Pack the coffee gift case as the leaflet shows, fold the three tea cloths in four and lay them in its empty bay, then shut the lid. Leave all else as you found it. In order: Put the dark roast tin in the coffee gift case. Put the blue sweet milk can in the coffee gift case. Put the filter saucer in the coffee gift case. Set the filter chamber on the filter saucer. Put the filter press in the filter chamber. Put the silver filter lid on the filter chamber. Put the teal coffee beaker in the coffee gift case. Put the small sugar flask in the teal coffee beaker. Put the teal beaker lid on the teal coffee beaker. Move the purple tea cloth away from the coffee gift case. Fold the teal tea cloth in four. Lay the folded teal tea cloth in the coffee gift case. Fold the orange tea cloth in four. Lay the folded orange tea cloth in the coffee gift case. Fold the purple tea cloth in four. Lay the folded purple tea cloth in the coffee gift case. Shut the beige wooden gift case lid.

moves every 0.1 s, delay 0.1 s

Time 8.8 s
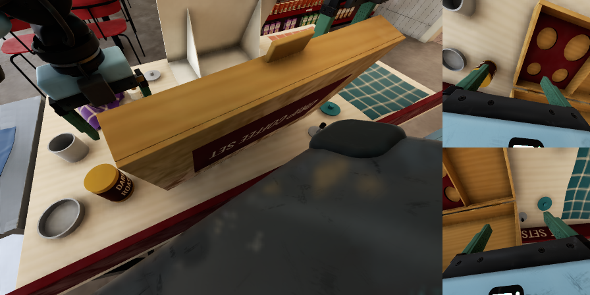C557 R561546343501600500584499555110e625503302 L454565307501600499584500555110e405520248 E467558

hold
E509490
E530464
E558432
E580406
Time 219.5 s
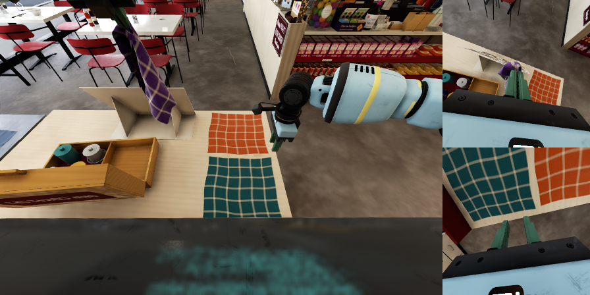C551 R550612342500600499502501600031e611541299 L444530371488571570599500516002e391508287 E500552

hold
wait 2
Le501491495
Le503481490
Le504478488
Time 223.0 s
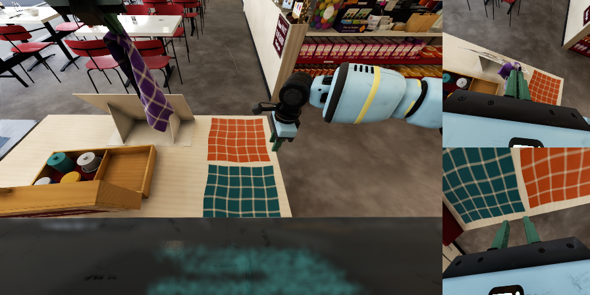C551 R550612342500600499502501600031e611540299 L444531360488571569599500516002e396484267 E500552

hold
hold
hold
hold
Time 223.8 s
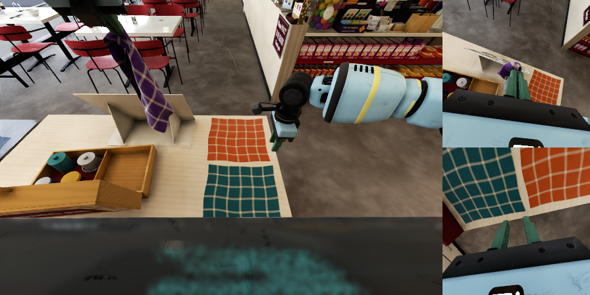C551 R550612343500600500502500600031e611540299 L445532361488571569599500516002e396485269 E500552

L506514505497500499500e497514516
L507517506496500499500e499515518
L509519507496500499500e501516520
L511524508495501500500e503517521
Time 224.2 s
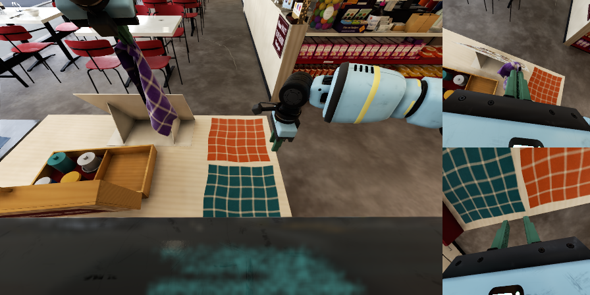C551 R550612343500600499502501600031e611541299 L448539363489575565599500516002e396491277 E500552

L513525509495501499500
L513529510494500499500
L514528510495500499500
L512530508494501499500
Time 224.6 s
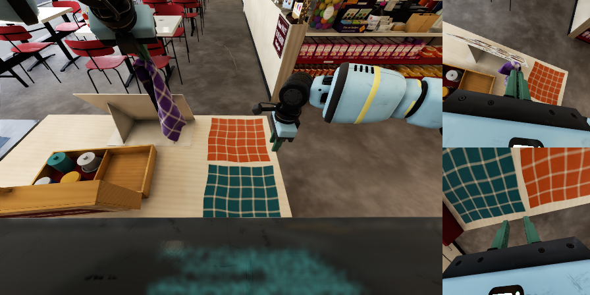C551 R550612343500600500502500600031e611540299 L454552368490581557599500516002e400496286 E500552

L509532506494501499500
L505533503494501499500
L502533499494500499500
L501532493494500499500
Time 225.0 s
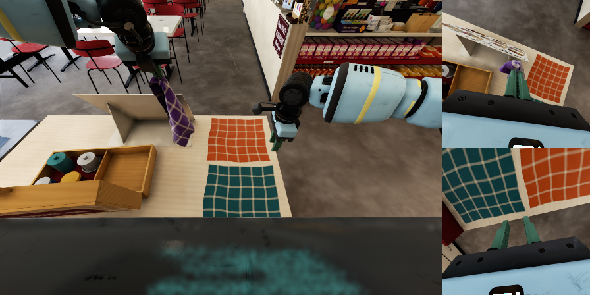C551 R550612342500600499502501600031e611540299 L456565369492586551599500515002e403502291 E500552

L502531488494500499500e500508505
L502530484494501499500e499506503
L503529481494501499500
L503529480494500499500
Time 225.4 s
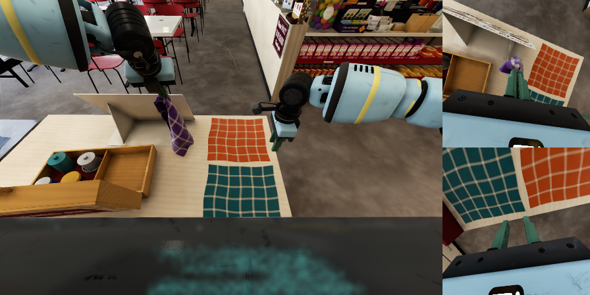C551 R550612343500600499502501600031e611540299 L457580361494591542599500514002e402506293 E500552

L503527480494500499500
L505525478494500499500
L506524476494501499500
L507524476493501499500
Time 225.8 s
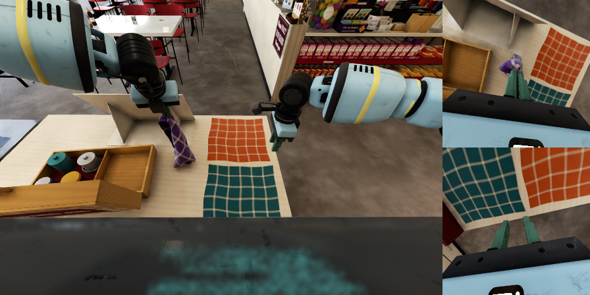C551 R550612343500600499502501600031e611540299 L459590352495594535599500514002e401510295 E500552

L507524476493500499500
L507523476494500499500e503505504
L507523476494501499500
L507523476494501499500
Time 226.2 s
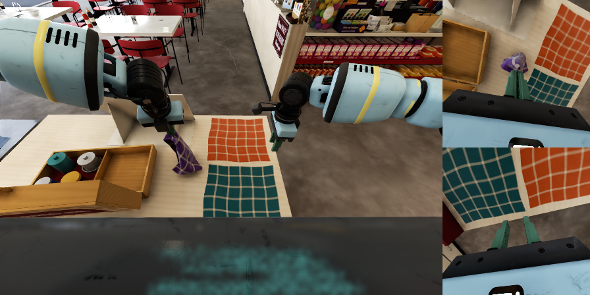C551 R550612343500600499502501600031e611540299 L462600342496597525599500514002e402513297 E500552

L508524475494500499500
L508524475494500499500
L507523476494501499500
L506523477494501499500
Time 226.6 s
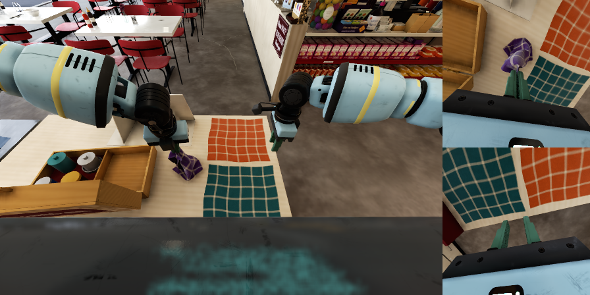C551 R550612343500600499502501600031e611540299 L465610331498599517599500513002e403518299 E500552

L507523476494500499500e500521507
L507523476494500499500e500523507
L507523476493500499500
L507523476494500499500
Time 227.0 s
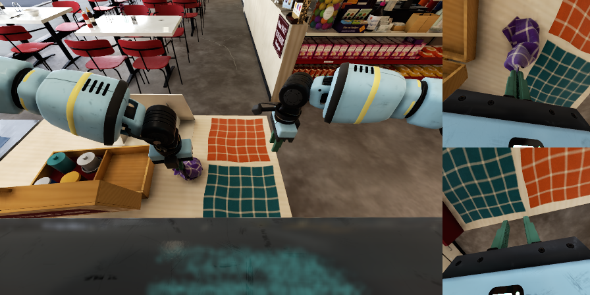C551 R550612342500600499502501600031e611540299 L468620320499600507599500513002e404526302 E500552

L507524476494501499500
L507526480495501500500
L506528484497500500500
L505529487
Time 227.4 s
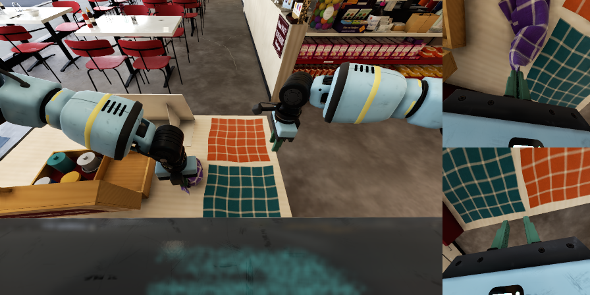C551 R550612342500600499502501600031e611540299 L471631311500600500599500512002e407534305 E500552

L504528489e502529503
L504526491e500529501
L503523493e503521501
L503518494
